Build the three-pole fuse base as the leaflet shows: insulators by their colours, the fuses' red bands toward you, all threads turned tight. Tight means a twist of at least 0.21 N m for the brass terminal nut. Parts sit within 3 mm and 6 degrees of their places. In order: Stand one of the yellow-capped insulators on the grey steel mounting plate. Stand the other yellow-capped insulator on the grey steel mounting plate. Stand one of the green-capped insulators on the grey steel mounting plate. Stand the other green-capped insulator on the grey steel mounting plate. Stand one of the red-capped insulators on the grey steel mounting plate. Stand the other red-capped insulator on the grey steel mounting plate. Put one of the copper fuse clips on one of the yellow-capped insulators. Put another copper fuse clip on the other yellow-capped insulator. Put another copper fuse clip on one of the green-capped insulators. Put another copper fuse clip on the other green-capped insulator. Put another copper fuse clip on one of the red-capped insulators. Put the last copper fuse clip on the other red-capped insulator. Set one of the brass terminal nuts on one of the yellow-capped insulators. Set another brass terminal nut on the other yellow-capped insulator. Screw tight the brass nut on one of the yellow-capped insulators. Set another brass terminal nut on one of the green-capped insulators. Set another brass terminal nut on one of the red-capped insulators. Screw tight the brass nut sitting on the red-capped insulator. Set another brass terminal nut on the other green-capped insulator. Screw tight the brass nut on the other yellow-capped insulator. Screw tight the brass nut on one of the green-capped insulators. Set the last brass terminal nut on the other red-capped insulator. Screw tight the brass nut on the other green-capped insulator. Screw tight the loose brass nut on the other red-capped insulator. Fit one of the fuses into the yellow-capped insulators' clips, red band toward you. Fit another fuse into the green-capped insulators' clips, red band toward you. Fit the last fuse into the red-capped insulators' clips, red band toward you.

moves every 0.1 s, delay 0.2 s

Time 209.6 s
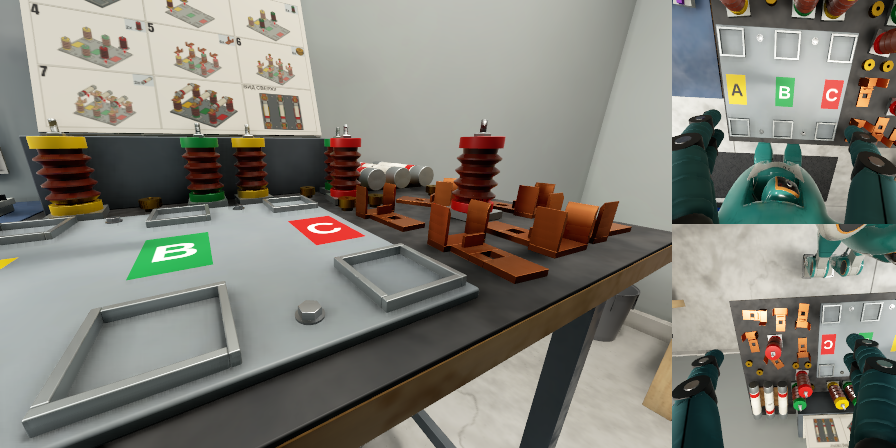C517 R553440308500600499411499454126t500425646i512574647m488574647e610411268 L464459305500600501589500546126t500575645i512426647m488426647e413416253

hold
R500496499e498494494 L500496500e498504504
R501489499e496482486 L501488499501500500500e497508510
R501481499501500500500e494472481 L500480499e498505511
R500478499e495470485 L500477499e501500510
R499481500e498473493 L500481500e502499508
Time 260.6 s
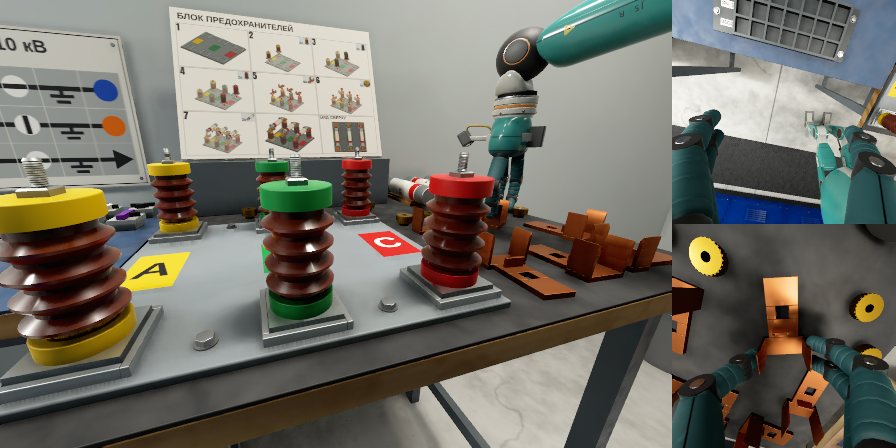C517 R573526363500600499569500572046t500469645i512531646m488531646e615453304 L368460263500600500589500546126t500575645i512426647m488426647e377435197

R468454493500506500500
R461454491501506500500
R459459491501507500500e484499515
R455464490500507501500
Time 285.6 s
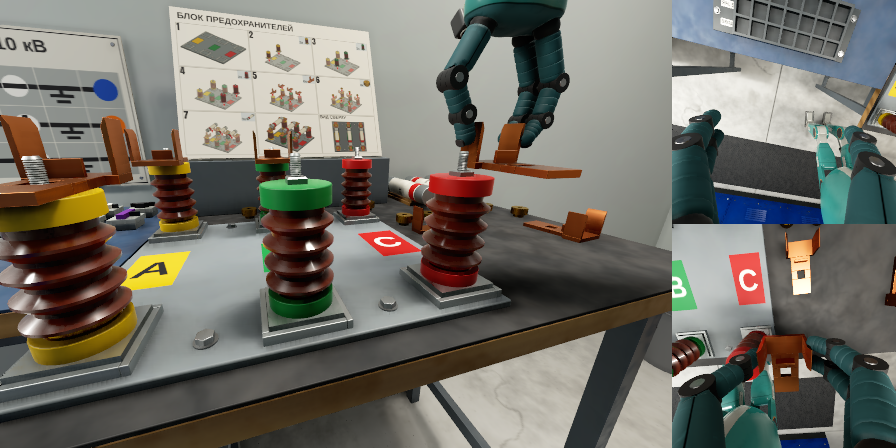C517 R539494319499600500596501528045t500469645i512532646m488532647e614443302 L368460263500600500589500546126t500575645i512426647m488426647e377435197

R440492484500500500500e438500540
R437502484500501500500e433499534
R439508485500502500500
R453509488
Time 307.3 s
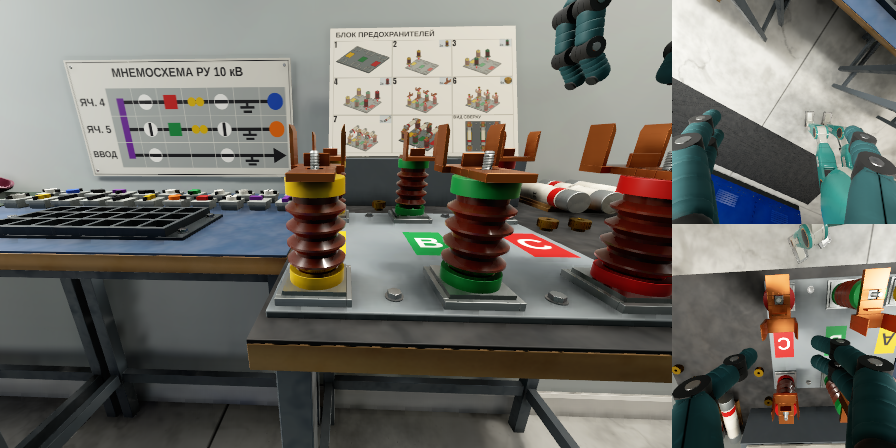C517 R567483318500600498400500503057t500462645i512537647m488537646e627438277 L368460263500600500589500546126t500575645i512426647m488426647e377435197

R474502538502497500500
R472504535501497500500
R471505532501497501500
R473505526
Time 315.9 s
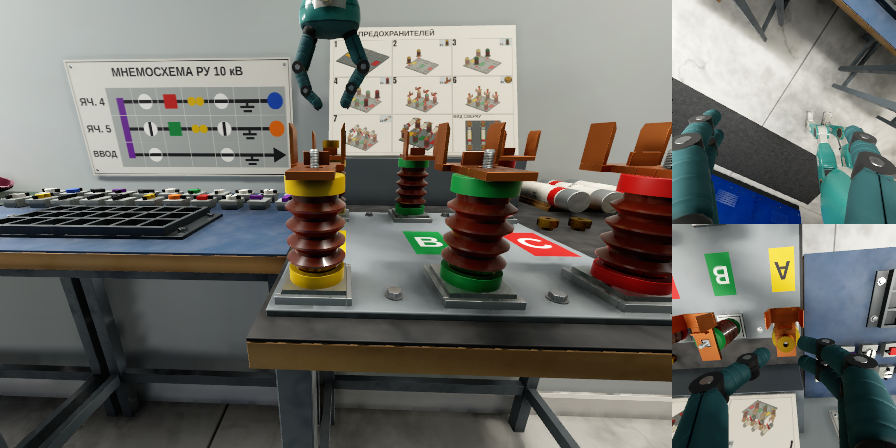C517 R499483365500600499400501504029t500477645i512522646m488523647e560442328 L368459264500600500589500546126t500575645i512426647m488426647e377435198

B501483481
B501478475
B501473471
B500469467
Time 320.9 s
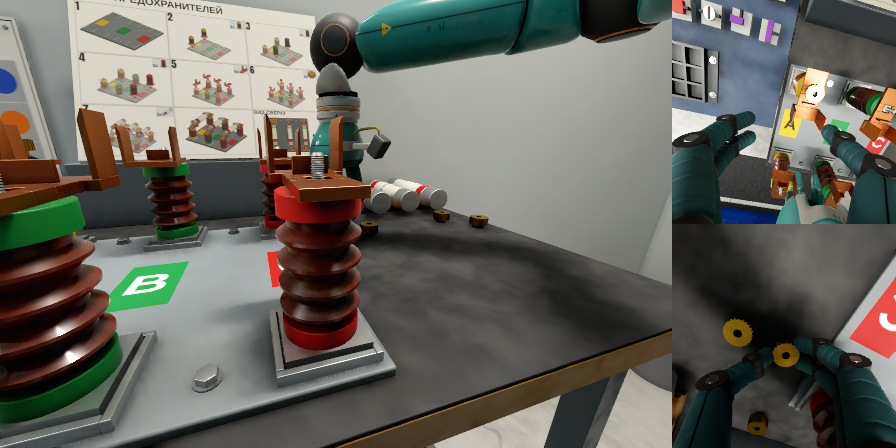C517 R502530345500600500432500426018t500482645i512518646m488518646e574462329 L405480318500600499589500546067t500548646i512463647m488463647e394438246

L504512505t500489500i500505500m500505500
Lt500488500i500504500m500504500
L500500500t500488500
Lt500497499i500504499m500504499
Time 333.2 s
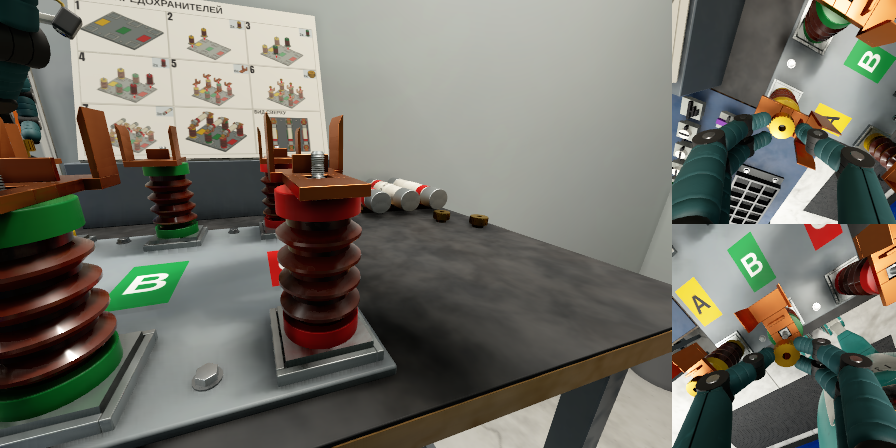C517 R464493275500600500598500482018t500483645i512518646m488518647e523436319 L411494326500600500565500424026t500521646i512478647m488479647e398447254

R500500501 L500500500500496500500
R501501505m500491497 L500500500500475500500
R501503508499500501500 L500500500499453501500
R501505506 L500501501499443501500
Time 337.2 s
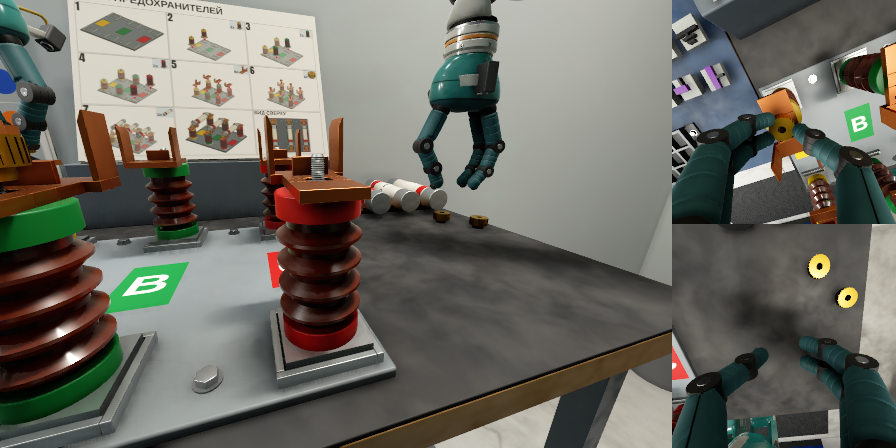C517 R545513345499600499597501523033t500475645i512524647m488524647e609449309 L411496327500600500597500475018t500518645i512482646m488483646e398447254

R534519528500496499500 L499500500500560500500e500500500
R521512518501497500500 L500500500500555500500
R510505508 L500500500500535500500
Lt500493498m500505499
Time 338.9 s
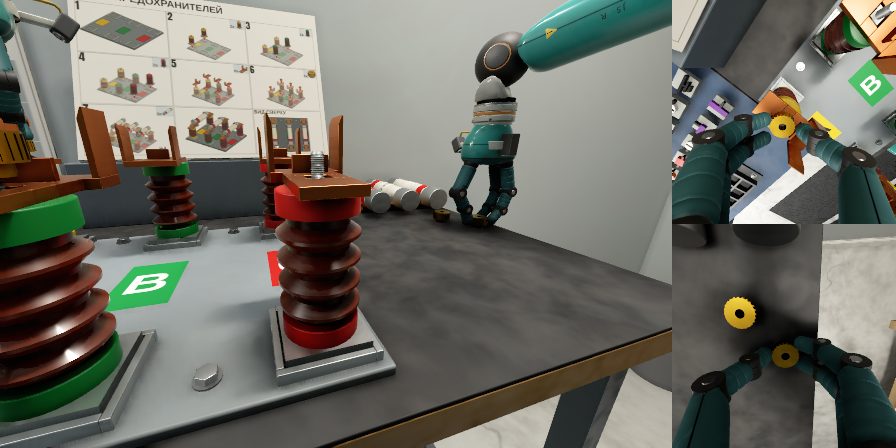C517 R563530360500600500595500530022t500479645i512518647m488519647e612452307 L411494326500600500588500453026t500522645i512478646m488478647e398447254

Rt500504499i500497499m500497499 L500501500500477500500
Rt500508497i500495497m500494497
Rt500510497m500493498
Rt500507497i500496498m500494498
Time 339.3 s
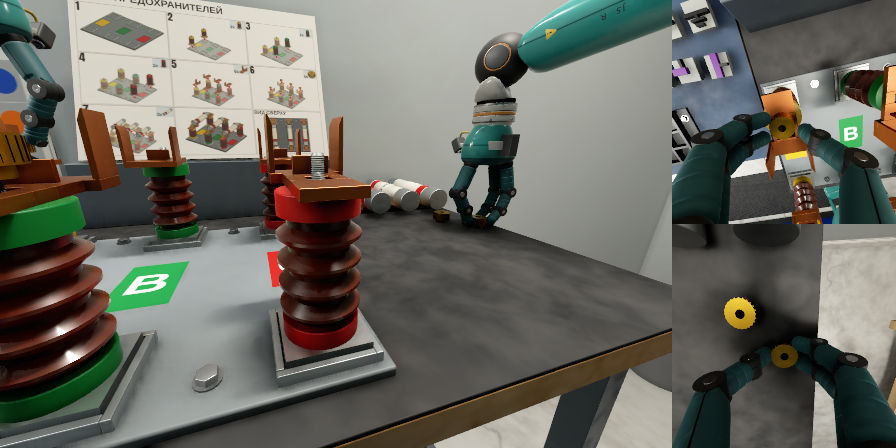C517 R563530360500600500595500530020t500479646i512516647m488518647e612452307 L411495327500600500600500504028t500523645i512478646m488478647e398446254

R500497499t500507498 L500501500500487500500t500495500i500505500m500505500
R499492498i500495499 L500502500500463500500
R492483491500499500500t500507498m500493498 L499501500500461500500t500495500m500505500
R481473478 Lt500499500i500501500m500501500
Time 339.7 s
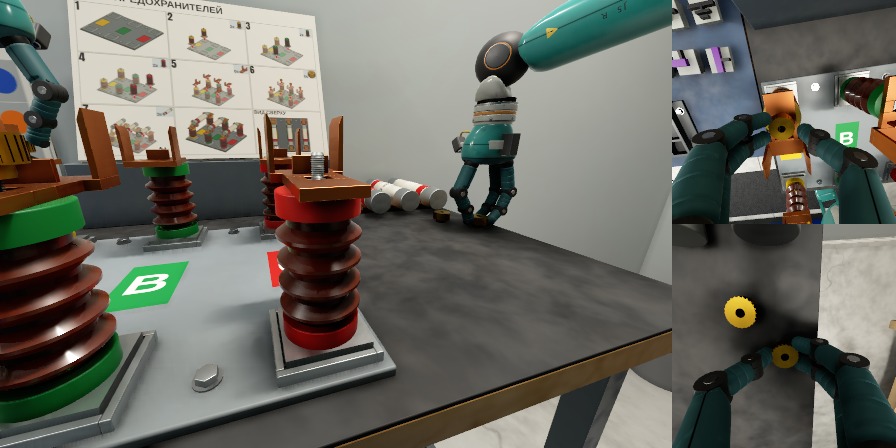C517 R563529359500600500595500530019t500481645i512516646m488518647e612451307 L411496327501600500598499519024t500521645i512480646m488480647e398446254

R472467467500498500500t500508497i500494498 L500500499500511500500t500497499i500503499m500502499
R466466460500497500500t500509497m500492498 L500500499500538500500t500494497i500505498m500504498
R462468455500497500500t500510497i500493498 L500500500500554500500
R461471453500497500500 L500501500500559500500t500494498m500504499
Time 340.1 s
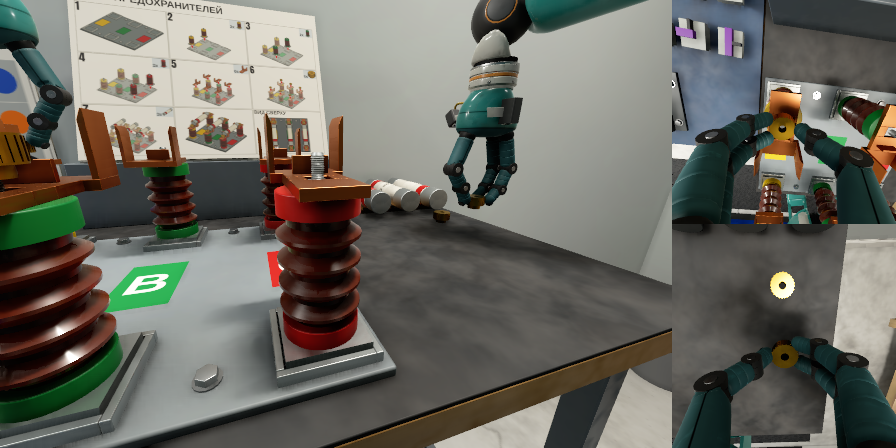C517 R554517349500600500594500533019t500481645i512516646m488518647e613448305 L411496327501600500596499529020t500519646i512481647m488482646e398446254

R460473453499497500500 L500501500500559500500i500505499m500505499
R460474452499496500500m500491497 L500500500500560500500
R460476451499496501500 L500500500500560499500
R460479451499496501500e467496524 L500501500500559499500t500493498i500505499
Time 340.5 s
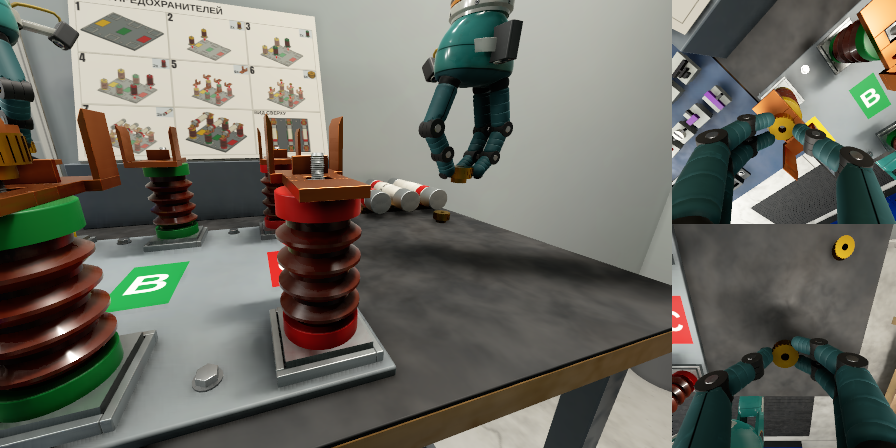C517 R537504328500600500593500537018t500481645i512516647m488518647e610447307 L411496327500600499584500445018t500518645i512482646m488483646e398448254

R459481449499496500500e457494528 L500500500500545499500t500496499i500503499m500502499
R459483448499497500500e449492528 Lt500500499i500499500m500499500
R458487450499497501500e440492525 L501499500500490500500t500502500i500498500m500498500
R457492452e433490521 L501496500500462501500t500503500i500497500m500497500e500493499
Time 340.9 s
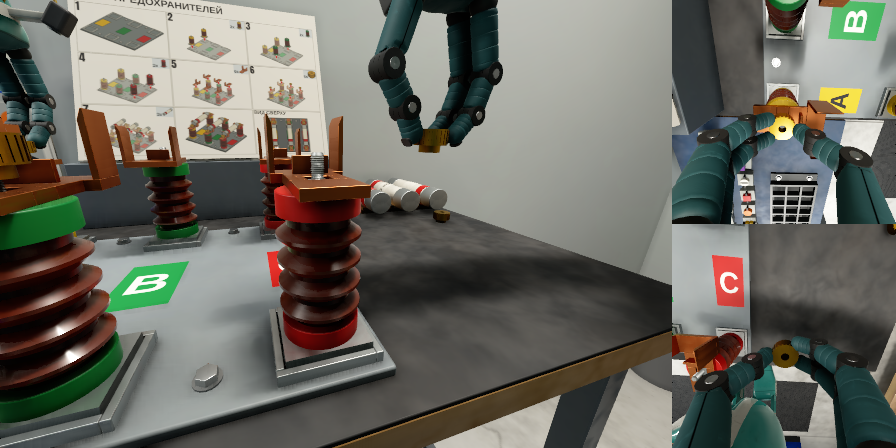C517 R520495306500600500590500543018t500481645i512516647m488518647e595446318 L410496326500600499526499403018t500518645i512482646m488483646e398449254

R462498461499499500500 L501496500500446501500t500503500i500497500m500497500
R471502476500498500500 L500497501500441501500
R482505489 L500500501500454500500t500502500i500498500m500498500
R492503497 L500500501501478500500m500498500
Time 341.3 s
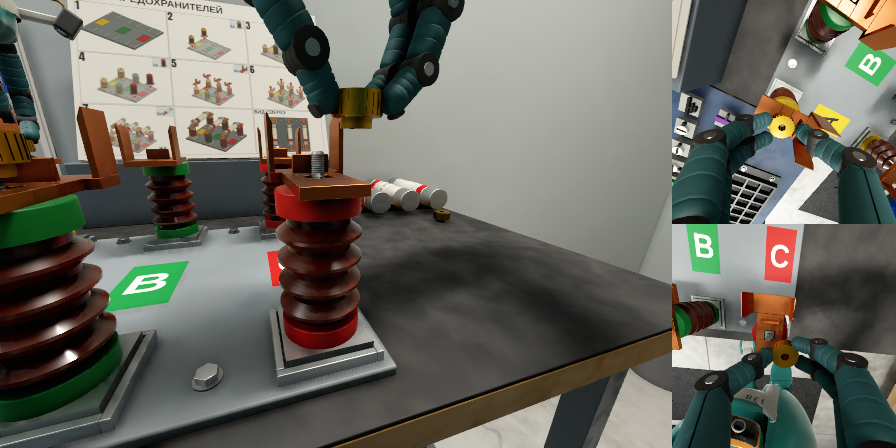C517 R503492287501600500589499546018t500481645i512516647m488518647e568441327 L411494326500600499575500434024t500521645i512479647m488480646e398447254

R499500500499500501500 L500500500500494500500t500502501
R500500500
R500500500 L500500500500500500500
R499500502 L500501500500487500500
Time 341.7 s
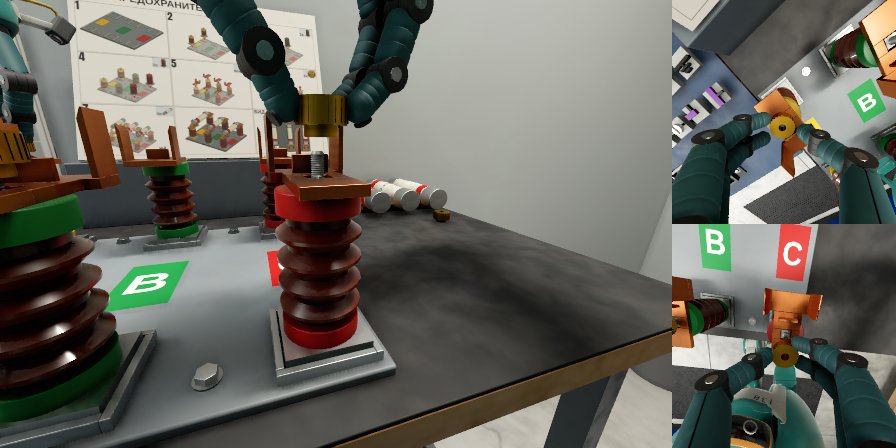C517 R500493286500600500588500547018t500481645i512516647m488518647e561442328 L411494327500600499592499460028t500523645i512478647m488478646e398447254

R499500507 L500503500500463500500
R499502508 L500503500500447501500t500494500i500505500m500504500
R499504504 L500503500500442501500
R499506501 L500502501500456500500t500494500i500505500m500504500
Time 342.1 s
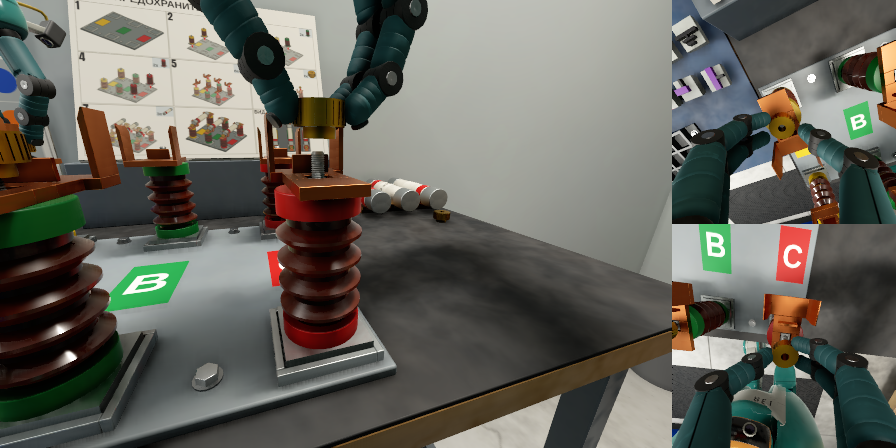C517 R500494287500600499588500547018t500481645i512516647m488518647e562442328 L411495327501600500600499496029t500524646i512478647m488478646e398447254

R500507500 Lt500496500i500501500m500504500
R500505500 Lt500497499i500502500m500501500
R500502500501500501500 Lt500494498i500504499m500503499
Lt500493497i500506498m500504498
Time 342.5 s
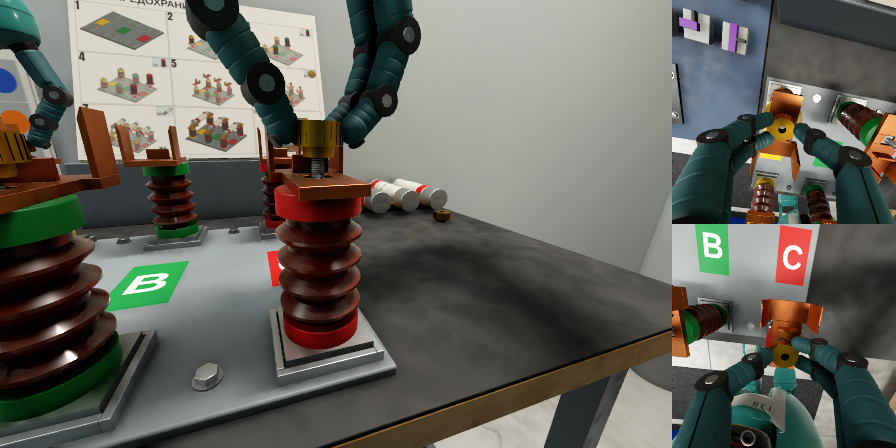C517 R499496288500600499588500547018t500481645i512516647m488518647e562444328 L411496327501600500590500544020t500519646i512481647m488481647e398446254

R500500500500500500500 Lt500492497i500507498m500505498
hold
R500501500 L500500499500514500500
R500504499 L500500499500537500500e500498499
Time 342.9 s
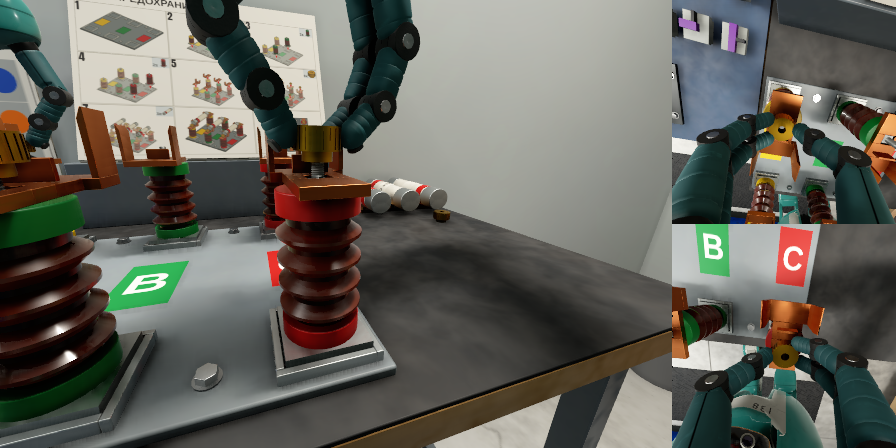C517 R499497288499600500588501547018t500481645i512516647m488518647e562444328 L411496327501600500590500544018t500518646i512482647m488482646e398446254

R500505499500501500500 L500500499500553500500
R500503500500503500500 L500500499500558500500
R500501500500516500500 L500500499500559499500
R500500500500539501500e502491497 L499500499500559499500
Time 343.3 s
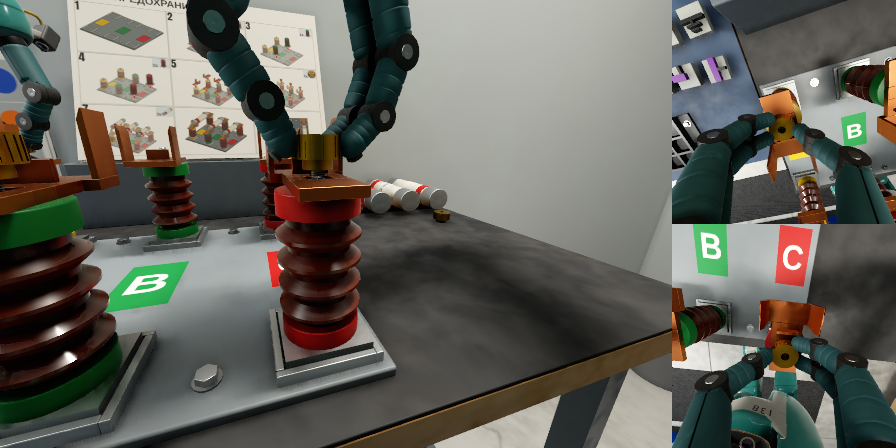C517 R499498288499600500589501546018t500481645i512516647m488518647e562445328 L411496327500600500599500486018t500517646i512482647m488482646e398446254

R500499500500554501500 L499500500500560500500
R500499500499559501500 L499500500500560500500
R499499500499559501500e504487496 L499499500500545499500t500496499i500503499m500502500
R499499500500559501500 Lt500499500i500499500m500499500
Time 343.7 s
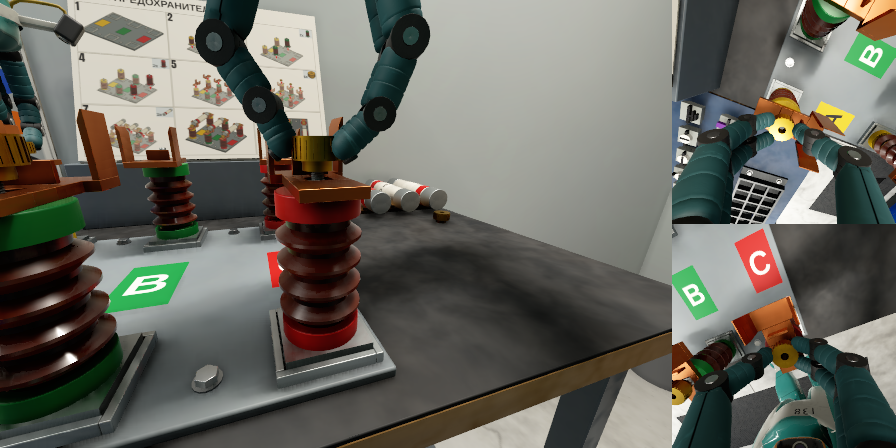C517 R499498288500600500599500487018t500481646i512515647m488518647e562442328 L411496326500600499552500414018t500518646i512483647m488482646e398448254

R500498500500559501500 L500498500500490500500t500501500i500498500m500498500
R501499501500560501500t500510496m500494498 L501496501500462501500t500503500i500497500m500497500
R502500502500546501500t500504498i500495498m500501500e502490495 L501496501500446501500t500504500i500496500m500496500
R501500501500522500500t500498500i500498499m500504501 L501498501500441500500i500497500m500498500
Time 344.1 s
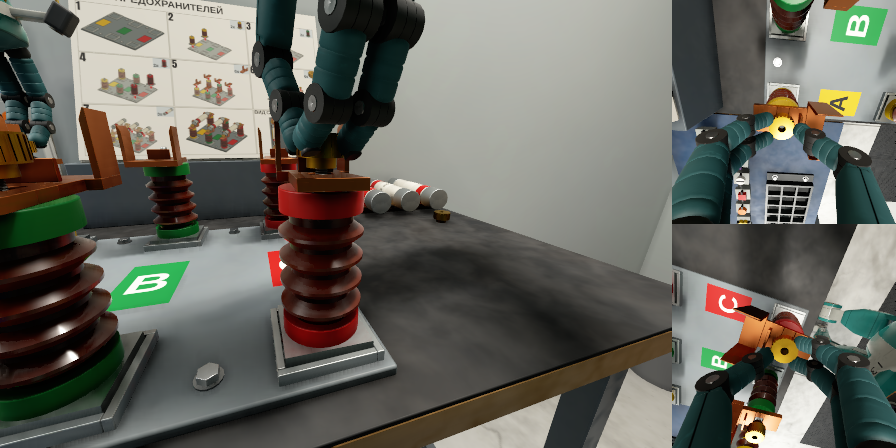C517 R499497288500600500553500415016t500482645i512519648m488512645e563437326 L411495326500600499540499409021t500519646i512480647m488481646e398449254

R501500500500504500500t500497501i500499499m500505501 L500500500500440500500t500503500
R500500500500498500500t500496501i500501500m500506501 L500503500500441501500e500494498
R500498500500485499500t500495500i500502499m500506500 L500503501500441501500t500494500i500506500m500504501
R500495500500462499500i500502499m500505500 L500503501500441500500
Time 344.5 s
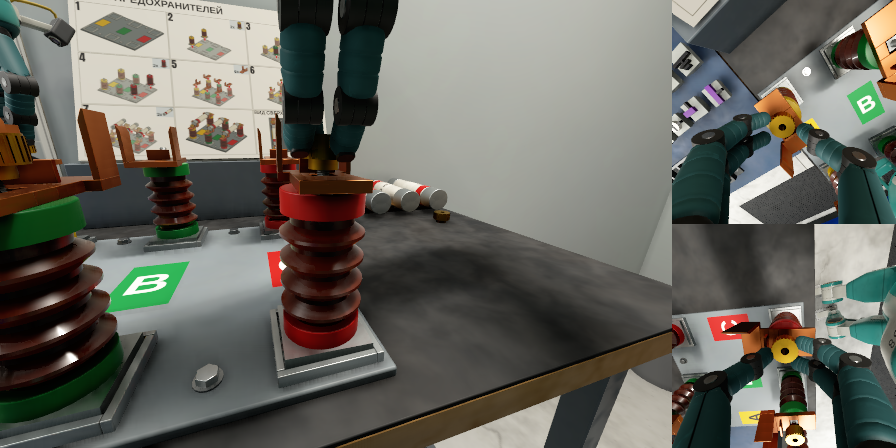C517 R499497288499600500526500403020t500480645i512520647m488515646e564435325 L411495327500600499596499473027t500523646i512478647m488478646e398447254

R500495500500446499500i500502500 L500502501500455500500
R499498500500441499500i500502500m500502500e497508503 L500501500t500498499i500501499m500501499
R499500499500441499500 L500501499500510500500t500495497i500504498m500503498
R500502499500441499500m500501501 L500501499500538500500t500493497i500506498m500505498
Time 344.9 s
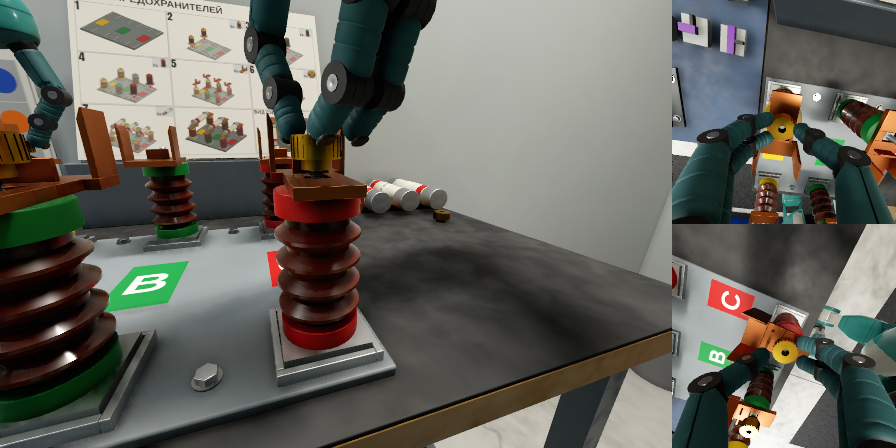C517 R499496288500600500576500435028t500476645i512522647m488521646e564437326 L411496327500600500590500544020t500519646i512481647m488481647e398446254

R500503500501441499500t500504501i500494500m500497501 L500500499500554500500m500504499
R500503500500441500500i500494500e499511503 L500500499500558500500t500493498
R500502499500455500500t500505500m500495500 L500500499500559499500
Rt500506500i500496500m500495500 L499500500500560499500m500504499
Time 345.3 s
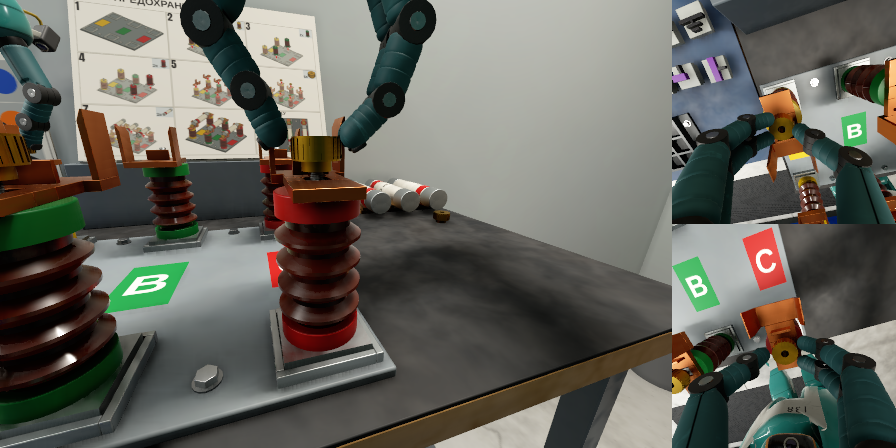C517 R499497288500600500598500518026t500477646i512521647m488521647e562442328 L411496327500600500599500487018t500517645i512482647m488482646e398447254

R500500500500510500500t500504499i500497499m500498499 L499500500500560499500t500493498i500506498m500505499
R500500501500538500500t500506497i500493497m500496498 L499500500500560500500t500494498i500505498m500504499e500500499
R500500501500554501500t500508497i500492497m500495498 L500500500500545500500t500497499i500503499m500502499
R500500501500559501500t500508497i500493497m500495498 L500499501t500500499i500499500m500499500
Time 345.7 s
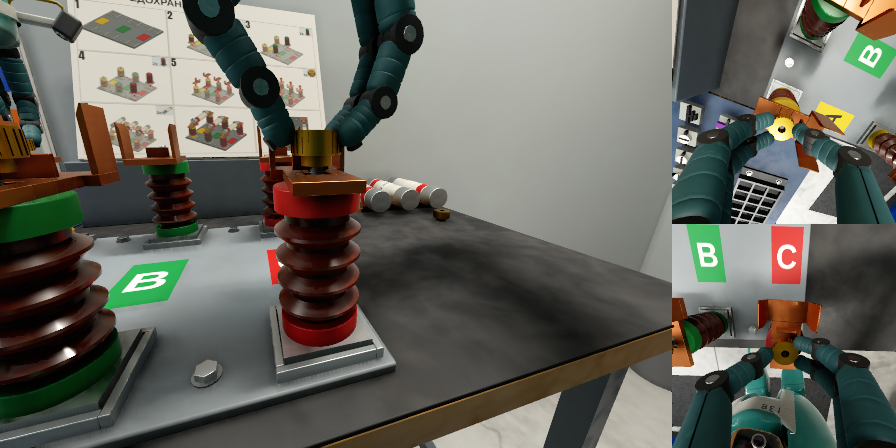C517 R499496288499600500595501530020t500480646i512518647m488518647e562443328 L411495326500600499552499414018t500517645i512482647m488483646e397448254

R500500501499559501500t500509497i500492498m500493498 L500498501500489500500t500502500i500498500m500498500
R500500501500559501500e503488496 L501496500500462500500t500503500i500497500m500497500
R500500500500560501500 L501496500500446500500t500504500i500495500m500496500
R500500500500560501500t500509497i500492497 L500498500500441501500t500504500i500497500m500497500
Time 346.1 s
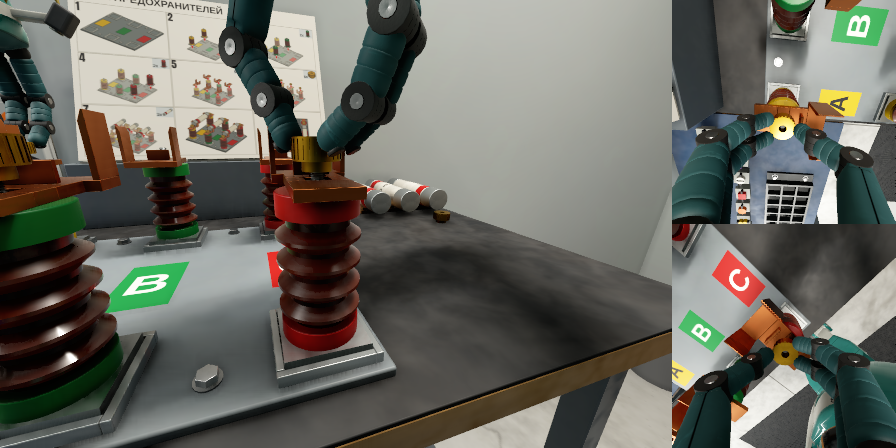C517 R499497288500600500584500446019t500481645i512517647m488517646e563440327 L411495326500600499541499409020t500519645i512481646m488481646e398448254

R500500501500544501500t500505499i500496499m500496499 L500500501500441501500
R500499500t500501500i500500499m500501500 L500503501500441500500e500495498
R500498500500490500500t500498500i500502500m500502500e501498499 L500504501500441500500t500495500i500505500m500505500
R500497500500462499500t500497500i500503500m500503500 L500503500500441501500t500495500
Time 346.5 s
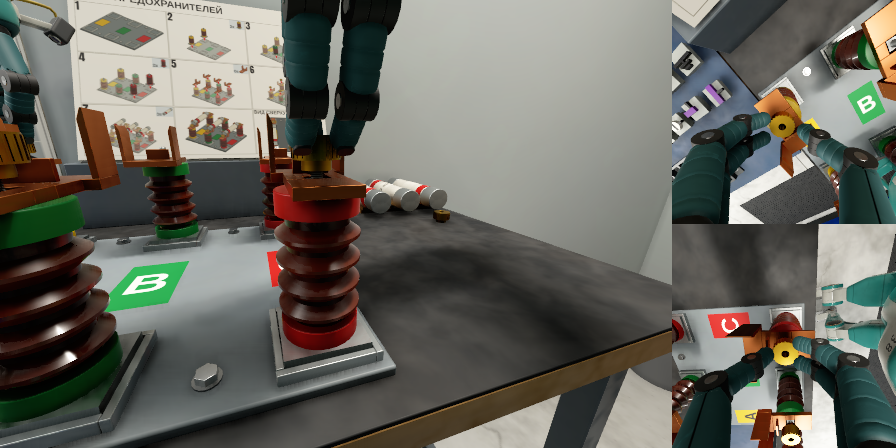C517 R499497288500600501527501404020t500481646i512517647m488517646e564435325 L411495327500600500596500473028t500523645i512478646m488478646e398447254

R499497500500446499500t500496500i500503500m500504500 L500502500500455501500t500495500
R499499500500441499500t500497500i500504500m500503500 Lt500499500i500501500m500501500
R500500500500441499500i500503500e498511504 L500501500500510499500t500497499i500503499m500502499
R500502499500441499500 L500500500500538499500t500494497i500505498m500504498
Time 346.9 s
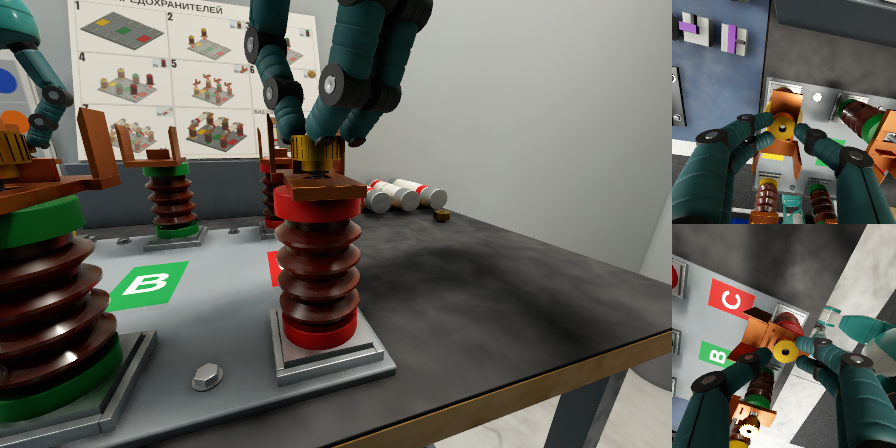C517 R499496288499600500576501435026t500477646i512521647m488521647e563437326 L411496327500600500590500544020t500519646i512481647m488482647e398445254

R500503499500440499500t500506500i500494500m500495500e498511504 L500500500500554500500
R500503499501441499500 L500500500500559500500t500493498i500505499m500504499
R500502500501455499500 L500500499500560499500
Rt500502499i500499499m500500499 L500500500500560499500
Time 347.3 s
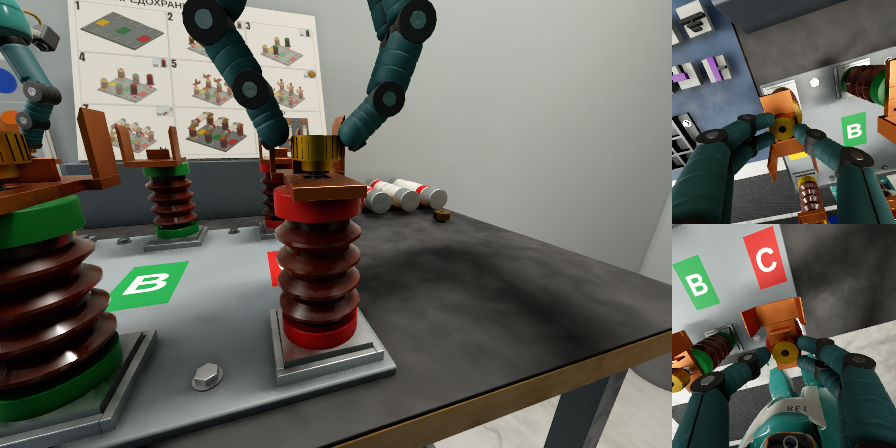C517 R499497288499600500598501518025t500479646i512521647m488520647e562442328 L411496327500600499599500487018t500518645i512482646m488483646e398446254

R500501500500511500500t500505498i500496498m500498499 L500500500501560500500
R500500500500539501500t500508496i500494497m500495498 L500501500501559500500
R500500501500554501500t500510496i500492497m500493498e505488497 L500500500500545500500t500497499i500502499m500502499
R501500501499559501500 Lt500501500i500500499m500501500
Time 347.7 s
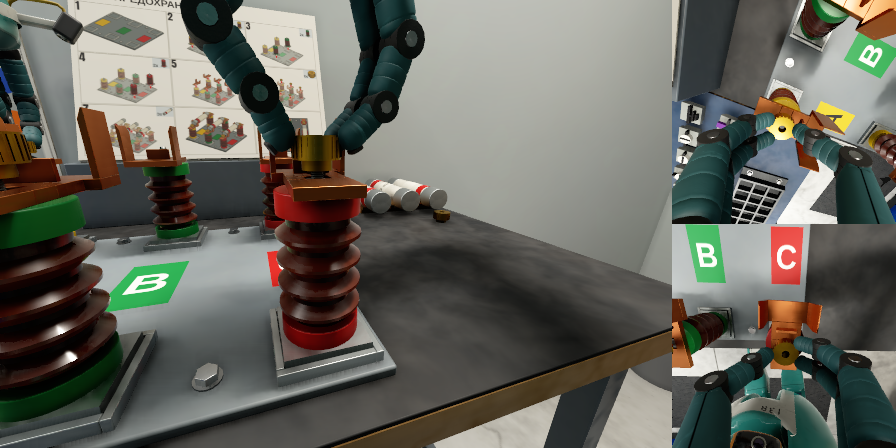C517 R499497288500600500595500530020t500481645i512518647m488518646e561444328 L411496326500600500552500414018t500517645i512482647m488483646e397448254

R501499501500559501500 L501498501500489500500t500502500i500498500m500498500
R501500501500559501500t500509497e503487495 L501496501500461500500t500503500i500497500m500497500
R501500500500560501500 L501496500500446500500t500503500i500496501m500496500
R501499500500559501500 L500498500500442500500t500503500i500497500e501494500
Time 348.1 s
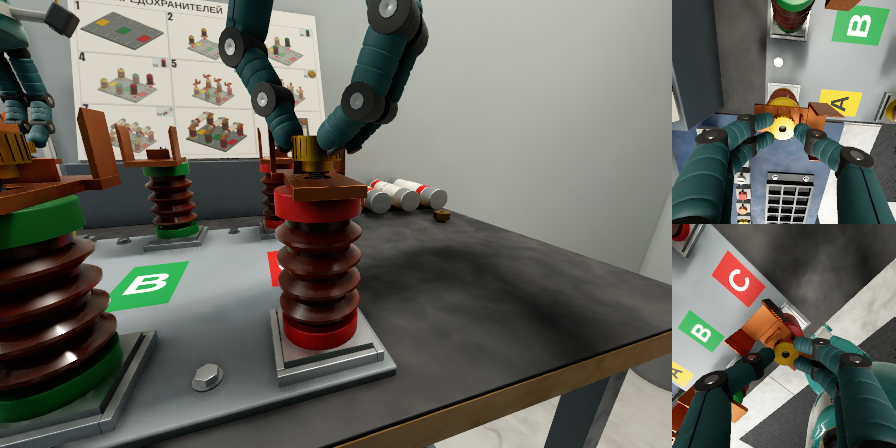C517 R499497288500600500584500446019t500482645i512518646m488517646e563440327 L411495327500600500541500409020t500519645i512481646m488482646e398449254

R500499500500545501500t500505498i500496499m500497499 L500500501500441500500t500503500i500498500
R500499500t500501500i500500501m500501500 L500503500500441500500
R500498500500489500500t500499500i500502500m500502500 L500504500499441501500t500496500i500505500m500504500
R500496500500462499500t500497500i500503500m500503500 L499503500499440501500i500505500
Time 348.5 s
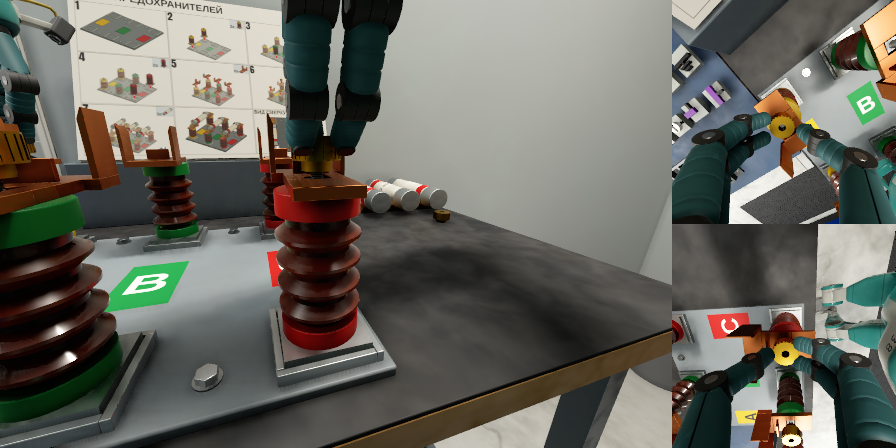C517 R499497288500600501527501404019t500481645i512518646m488517646e564435325 L411495327501600500596499473027t500523645i512478646m488479646e398447254

R500496500500446499500e500507503 L500502501500455500500m500504500
R499499500500441499500m500502500e498508503 Li500501500m500501500
R499501499500441499500t500498500i500502500m500502500 L500500499500511500500t500497499i500502499m500502499
R500502499500441499500 L501500499500538500500t500494497i500505498m500505498
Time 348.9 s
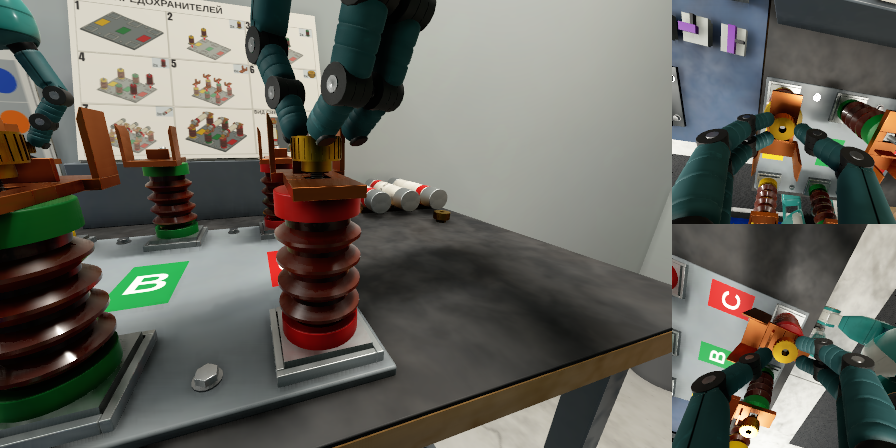C517 R499496288500600500576501435025t500479645i512521646m488520646e564437326 L411496327501600500590500544020t500519645i512482647m488482646e398446254

R500503500500441499500t500504500i500495500m500496500 L501500499500554500500t500491497i500507498m500506498e500500500
R500503499500441499500i500495500m500496500 L500501500500558500500t500495498i500505498m500503499
R500502499500455500500 L500501500500559499500i500505499
Rt500499500i500499500m500496500 L499502500500559499500t500499500i500503499
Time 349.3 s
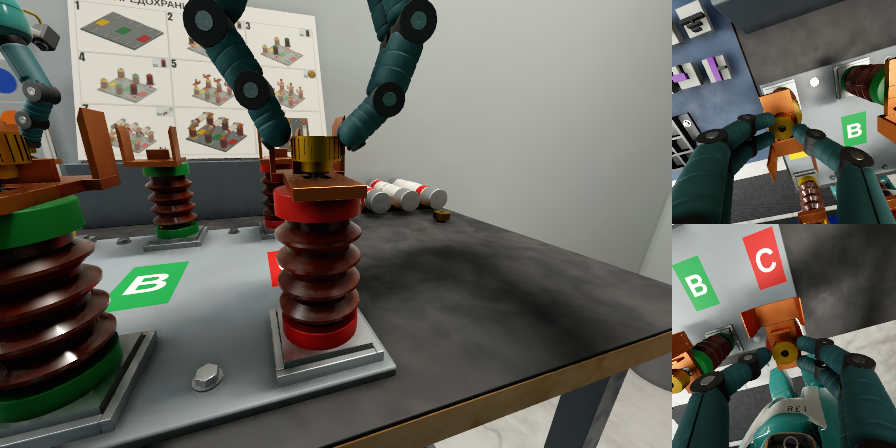C517 R499497288500600500598500518024t500479645i512520647m488520646e562443328 L411496327500600500599500486017t500517644i512482646m488483646e398447254

R500500501500511500500t500502499i500497499m500499500 L500501500500559500500m500502500
R500500501500538500500t500506498i500495498m500497499e503489497 L500501500500560500500
R500500501500554501500t500507498 L500501500500546499500t500499500i500501500m500501500
R500500501500559501500t500507498m500496499 Li500500501m500500499
